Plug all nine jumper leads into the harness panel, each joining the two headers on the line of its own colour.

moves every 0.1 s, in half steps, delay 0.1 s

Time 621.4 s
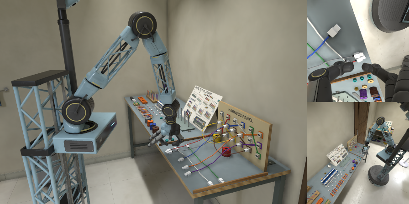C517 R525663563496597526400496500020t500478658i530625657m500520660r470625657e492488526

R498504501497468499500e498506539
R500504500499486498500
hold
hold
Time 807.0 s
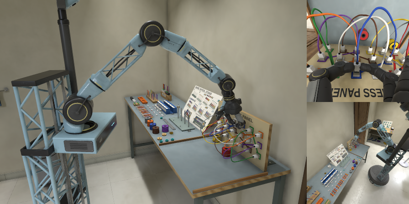C517 R618628550529595514467497594012t500480656i530626655m500514660r470627655e502498531

R511502502
R510504503
R510504503
R510504503
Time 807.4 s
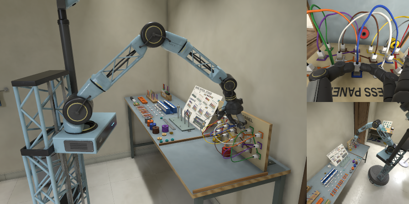C517 R620628550529595514467497594012t500480656i530626655m500514660r470627655e503500531

R510502503500498500500
R509500501
R511500502500496500500
R514500503500494500500
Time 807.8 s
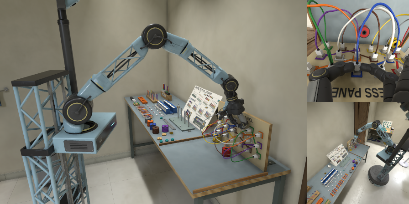C517 R622629551529595514466497594012t500480656i530626655m500515660r470627655e505502531

R516500503
R517500505
hold
R511500502
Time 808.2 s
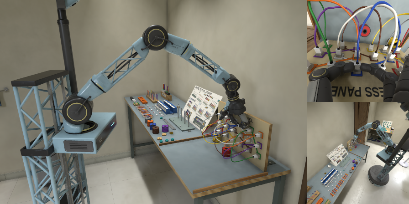C517 R623629551528595514464497593012t500480656i530626655m500515660r470627655e506503530

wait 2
R509500501t500506497m500487493
R506500500t500502500m500496499
R504502499t500499500m500499500
R500502500m500500499
R490506497501502497500t500499500m500500499
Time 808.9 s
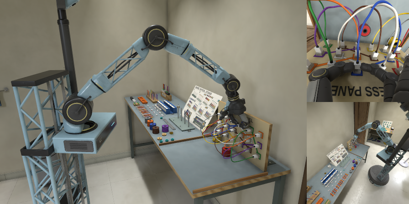C517 R623629551529595515463497593013t500480656i530626655m500516661r470627655e506503530

R481508494502504495500t500499500
R476508492504504492500t500496500m500502500
R476506494504504492500m500502500
R483502495m500502500
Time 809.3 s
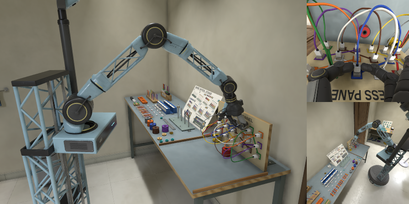C517 R620631550533593516465497594018t500477656i530626655m500518660r470627655e503499528

R493500498t500499501i500499501m500503500r500499501
Rt500501501
Rr500498501
Rt500501501r500499501
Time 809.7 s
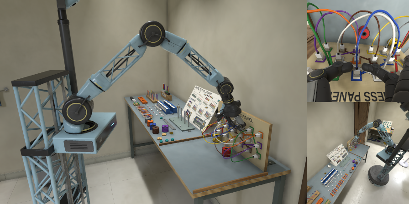C517 R619631550534593516466496594022t500475657i530626656m500520660r470626656e502498528

Rt500502501m500498500
Rt500505501m500495500
R497500499m500495500r500499501
Rt500504500m500495500
R500500500t500504500m500495500
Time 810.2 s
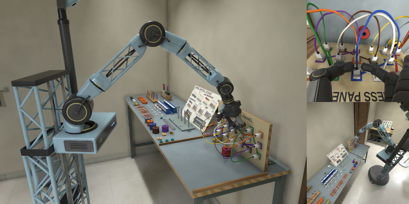C517 R618631550534593516466496594014t500480658i530625656m500517660r470625657e502498527

Rm500495500
R503500501t500504500m500495500
R504498500t500504500m500495500
R505500502t500504500m500495500
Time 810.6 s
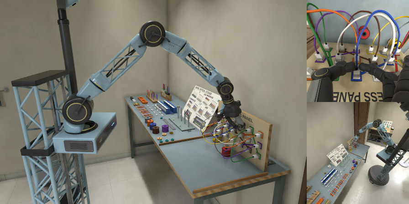C517 R619631550534593516466496594004t500483658i530625656m500511660r470625657e503499528

R510500503t500500499m500499499
R515498507t500510494i500497503m500484490r500498502
R520498508t500519487i500493506m500471478r500494505
R522498509t500525482i500493506m500463468r500492507
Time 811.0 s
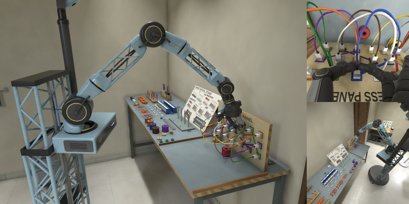C517 R619631550534593516466496594001t500485658i530625657m500509660r470625657e503499528

R527496509i500492506r500493506
R527496509t500523484i500492506m500465470r500492506
R527494509i500492506r500491506
Ri500492505r500491506
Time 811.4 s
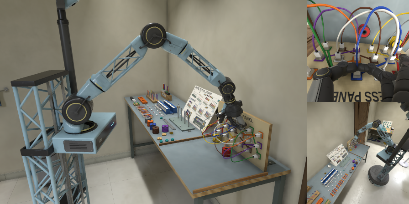C517 R621631551534593516467496594000t500487656i530614665m500508658r470618663e504501528

R529494510i500492505r500492506
Ri500492505
Ri500492505
Ri500493504r500492506
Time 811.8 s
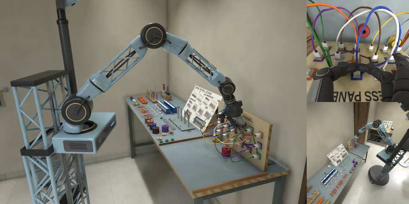C517 R621631551534593517466495594000t500487656i530606671m500508658r470617664e504501527

R527494509t500522485m500465472r500495504
R517496506t500513497i500504497m500476488r500498501
R507498502t500488514i500515491m500507512r500506495
R503498501t500470519i500521486m500533519
